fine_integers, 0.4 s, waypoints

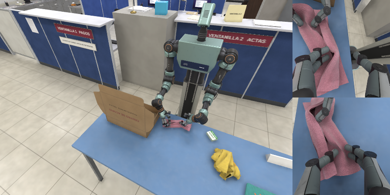R 443 -66 23, 8 58 -81, 100 -3 7, 19, tips 0 -16 145, 12 16 146, -12 24 146. L 360 40 50, -33 -60 -72, -93 12 34, 60, tips 0 39 145, 12 -38 146, -12 -39 146. Base. Camera 1291 158 1122, -66 -35 -67, -45 89 -2
44250,-6551,2293,-19041,-18872,-6828,1882,0,-1576,14483,1152,1605,14630,-1151,2426,14575,35987,3955,5037,16961,-16942,2628,6041,0,3935,14535,1151,-3775,14643,-1152,-3859,14645,0,0,0

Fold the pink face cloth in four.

44235,-6514,2062,-19036,-18847,-6766,1995,0,-1619,14486,1151,1592,14634,-1151,2433,14580,34446,4088,5359,16645,-16635,2556,6032,0,3959,14546,1152,-3755,14646,-1152,-3824,14624,-3,13,-1
